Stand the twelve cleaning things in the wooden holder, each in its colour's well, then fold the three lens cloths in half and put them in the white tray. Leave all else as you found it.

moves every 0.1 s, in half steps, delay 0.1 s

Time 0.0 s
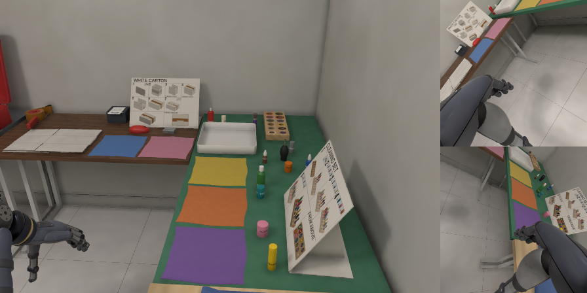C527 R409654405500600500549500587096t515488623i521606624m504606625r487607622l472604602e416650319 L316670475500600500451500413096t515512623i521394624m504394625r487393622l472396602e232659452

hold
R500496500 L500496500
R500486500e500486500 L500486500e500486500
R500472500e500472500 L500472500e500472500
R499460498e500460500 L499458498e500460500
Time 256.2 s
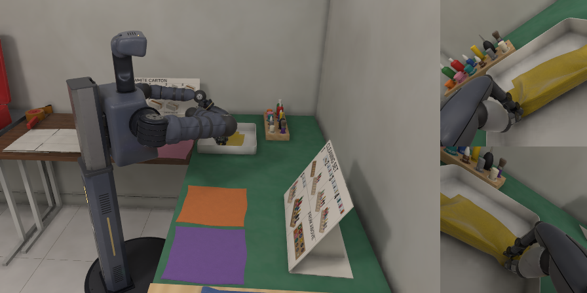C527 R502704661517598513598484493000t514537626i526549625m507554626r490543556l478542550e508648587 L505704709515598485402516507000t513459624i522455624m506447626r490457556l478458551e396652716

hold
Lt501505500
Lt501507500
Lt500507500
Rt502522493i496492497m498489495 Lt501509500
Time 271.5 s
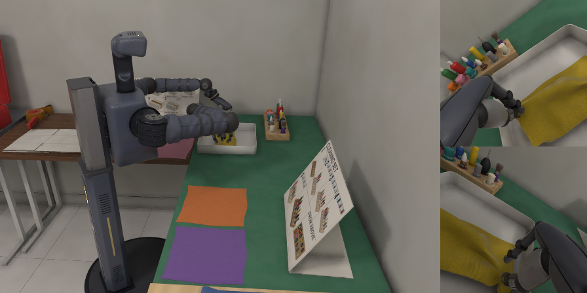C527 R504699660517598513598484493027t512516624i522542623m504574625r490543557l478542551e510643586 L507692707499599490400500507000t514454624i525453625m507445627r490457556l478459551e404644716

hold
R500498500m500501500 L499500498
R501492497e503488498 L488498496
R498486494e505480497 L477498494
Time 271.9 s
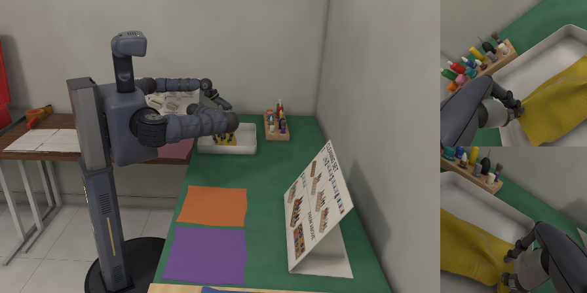C527 R504699660517598513598484493029t512516624i522542623m504577625r490543557l478542551e510643586 L507692707499599490400500507000t514454624i525453625m507445627r490457556l478459551e404644716

R498482489e507472496 L468496492
R499478488e507470496 L467496491499498498500
R499476488e507470493 L467496491
R498476487e506470494 L467496491
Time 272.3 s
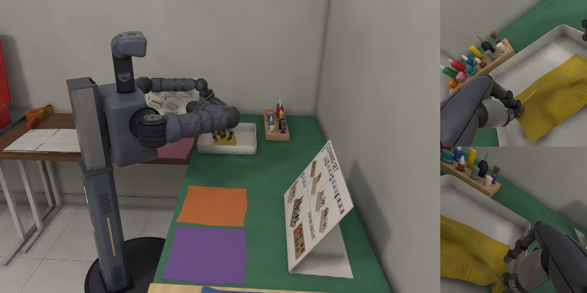C527 R504695658517598513598484493029t512516624i522542623m504578625r490543557l478542551e512638586 L501691705500599490400501506000t514454624i525453625m507445627r490457556l478459551e397644717

R498476487e506468494 L470496491500498500500
R500476486e504468492 L474498491
R498476487e504468492 L481500493
R499476488e503468493 L488500496499498498500
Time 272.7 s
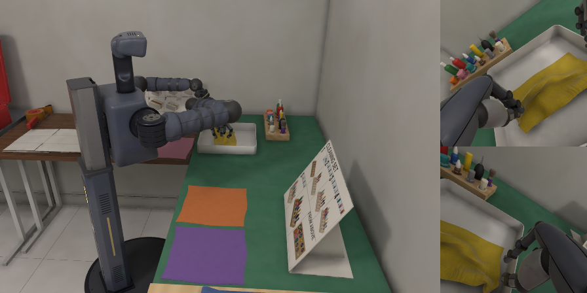C527 R504690655517598513598484493029t512516624i522542623m504578625r490543557l478542551e513631584 L495691703501599490400501505000t514454624i525453625m507445627r490457556l478459551e391643718

R499478488e503472493 L497502499502498499500
R499482488e501472494 L506506501502498499500
R501486490 L519516504504498499500
R500488493 L530524509506496501500
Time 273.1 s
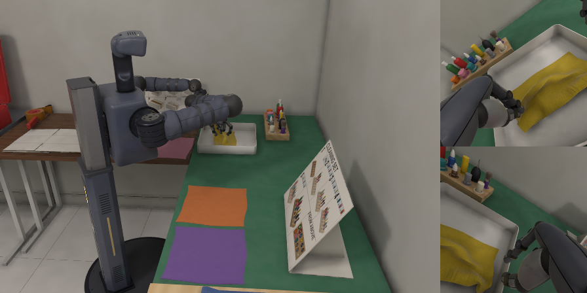C527 R503685652517598513598484493029t512516624i522542623m504578625r490543557l478542551e513625583 L494692703502600490400502503000t514454624i525453625m507445627r490457556l478459551e390643718

R501490494 L533522509506496501500
R499492496 L530522509504498499500
R498494497 L526520509504498499500
R498496497 L523520509504498502500
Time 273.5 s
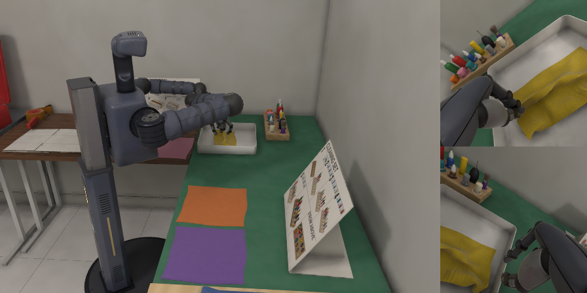C527 R503683651517598513598484493029t512516624i522542623m504578625r490543557l478542551e514623582 L501697705501600494400501501000t514454624i525453625m507445627r490457556l478459551e396645717

R501498497 L522522507504498502500
R501498497 L519522504
L515522504503500501500
R499498498 L512522504
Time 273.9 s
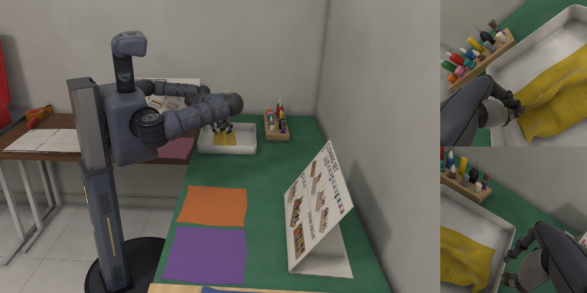C527 R503683651517598513598484493029t512516624i522542623m504578625r490543557l478542551e514622581 L505701707500600496400500500000t514454624i525453625m507445627r490457556l478459551e401647716

L511520502502500499500e512504497
L510518501502500499500e511500498
L507514500
L504512499502500499500
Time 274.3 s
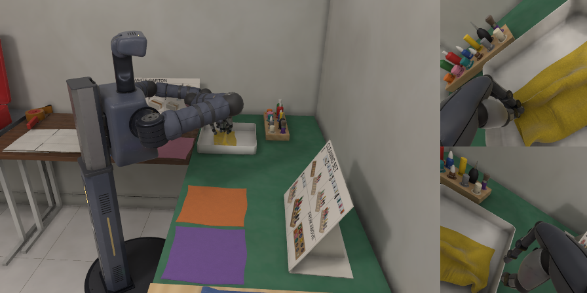C527 R503682651517598513598484493029t512516624i522542623m504578625r490543557l478542551e514622581 L507706708500600497400500500000t514454624i525453625m507445627r490457556l478459551e404648715

L503508501
hold
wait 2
L500506500t503487495i497505498m499510495r500500501l500500501
L502512499t502501498i499496500m499500497r500501502l500500503
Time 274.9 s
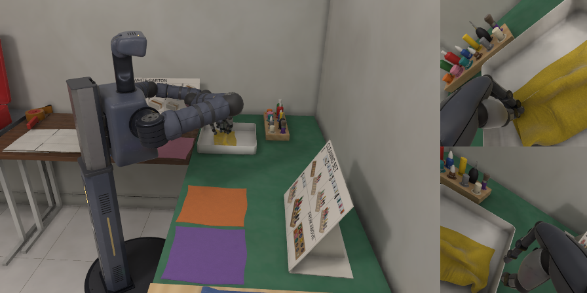C527 R503682650517598513598484493029t512516624i522542623m504578625r490543557l478542551e514622581 L508707708501600498400501500000t514454624i525453625m507445627r490457556l478459551e404649715

L504510499t502514500i500483501m499489498r500502505l501502507
L504510499t501520501i500482501m499486499r500502508l501502504
L506508501t501524501i501482501m500487500l500501503
L507502500t500521500i499484500m500493500r500501505l500500502
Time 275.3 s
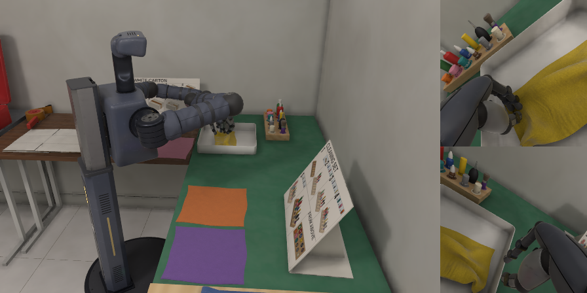C527 R503682650517598513598484493029t512516624i522542623m504578625r490543557l478542551e514622581 L509708708501600498400501500009t516463624i524441625m506435625r490459561l478460556e405650715

L507502500t500518500i498487499m500498500r500500502
L510502501t499513500i499496500m500501500l501500502
L510502501t499502500m500501500
L507502500t500489500i500506500m500502499r500500499l501500500
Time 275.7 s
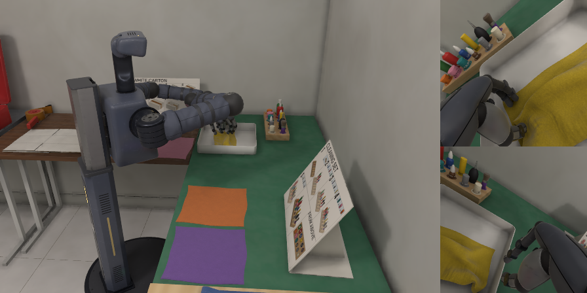C527 R503682650517598513598484493029t512516624i522542623m504578625r490543557l478542551e514622581 L511708708501600498400501500040t516482623i523425625m506429625r490460566l478461558e407650714

L507500500t501480498i500508499m500505498r500500497l500500497
L510502501t501477496i500508498m500506498l501500497
L512502499500500500500r500500497
L509500499t499511502i501497501m500496502r500500502l500501503
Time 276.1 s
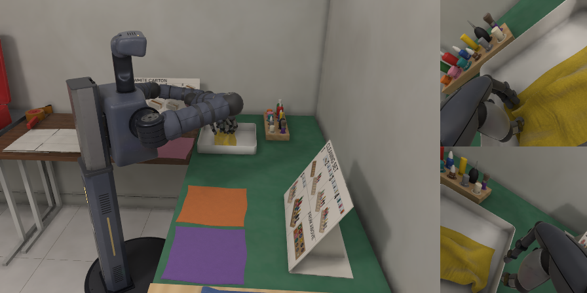C527 R503682651517598513598484493029t512516624i522542623m504578625r490543557l478542551e514622581 L512708708500600498400500500018t516467622i523433624m506434623r490460563l479460557e409650714

L504498499t499515504i501494502r500500502
Lr500500502l500500502
Lt499508502i500498501r500500502l500500501
L500502500m500499500r500500501
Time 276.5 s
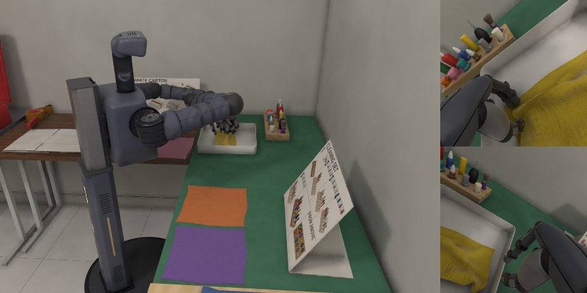C527 R503682650517598513598484493029t512516624i522542623m504578625r490543557l478542551e514622581 L513708708500600498400500500028t515473624i524430625m506431625r490460565l478461559e410650713

Lt500506501i500501500
hold
Lt500505500
hold
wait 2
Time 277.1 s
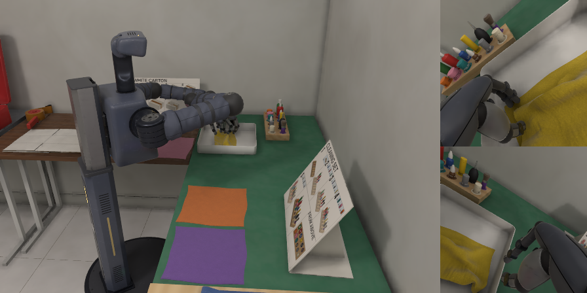C527 R503682650517598513598484493029t512516624i522542623m504578625r490543557l478542551e514622581 L514708708500600498400500500032t515477624i524430626m506430625r490460566l478461560e410650713

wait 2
Lt500509500i500493500m500494500
L496504501t500518500i500486500m500486500
L493504500t500520499
L493502500t500517499
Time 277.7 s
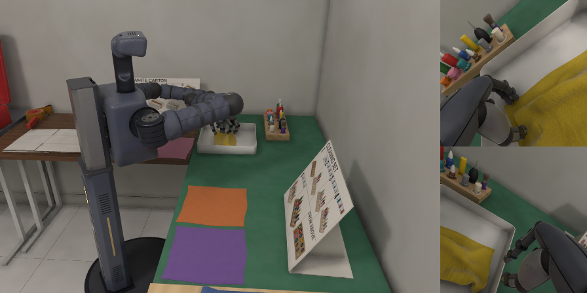C527 R503682650517598513598484493029t512516624i522542623m504578625r490543557l478542551e514622581 L513708708500600498400500500051t515487624i524421626m506421625r490460566l478461560e410650713

L493502500t501511499
L493502500t500503500i500501500m500501500
L493502500t500489501i499504500m500505500r500500499l501499499
L493502500t501480500i499507499m500509499r500500497l501499497
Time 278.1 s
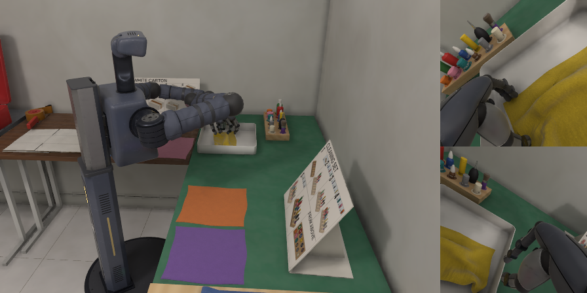C527 R503682651517598513598484493029t512516624i522542623m504578625r490543557l478542551e514622581 L512708708501600498400501500067t515499624i524417626m506416625r490460566l478461560e409650714

L494502502t501478499i499508499m500509498
L496502501i500507499m500507499r500500497l501500497
L496502501t500491499i500506500m500505500r500500497
L496502501t500498500m500505500l501500498
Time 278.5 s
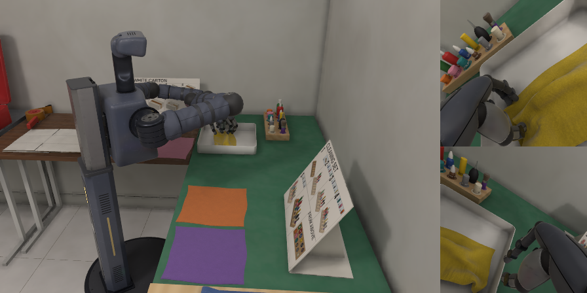C527 R503682651517598513598484493029t512516624i522542623m504578625r490543557l478542551e514622581 L510708708500600498400500500037t516478623i523426624m506425624r490460562l479461556e407650714

Lm500504501r500500497l500500498
L497502499t499501501r500499498l500499498
Li500502501m500502501
Lr500499501l500500501
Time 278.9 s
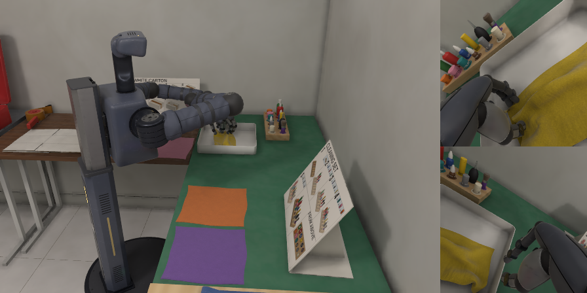C527 R503682650517598513598484493029t512516624i522542623m504578625r490543557l478542551e514622581 L510708708501600498400501500033t515477624i523429625m506429625r490459559l479460554e407650714

Li500502500m500502500r500500502l500500502
Li500502499m500503500r500500503l500501503
Rt503507500i502511503m502493500r500499506l501498505
R498502504499500503500i503525503r500498506 L500494500t500501500i501501500m500501500r500500502
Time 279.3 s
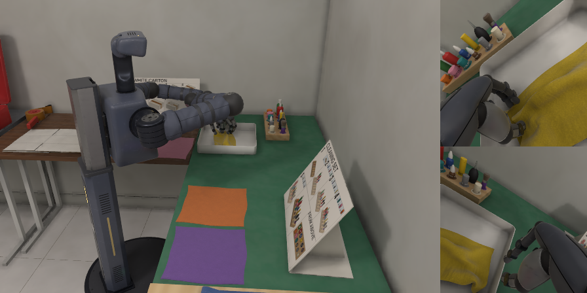C527 R503682650517598513598484493029t512516624i522543623m504577625r490543557l478542551e514622581 L510708708501600498400501500031t515477624i523431625m506431625r490459562l478460556e407650714

R494504509501498504500i502524503 L501486502497500499500i501499500m500499500r500500502l500500502
R492506513500498507500i501518500r500500502l500500502 L503478501494502499500t500500501i500498500m500498500
R490508514500498507500i499509499r500500502l500500502 L503472501494502499500t500499500r500500502
R488512515500498507500r500500502 L501468502494502499500t500499500r500500502l501500502
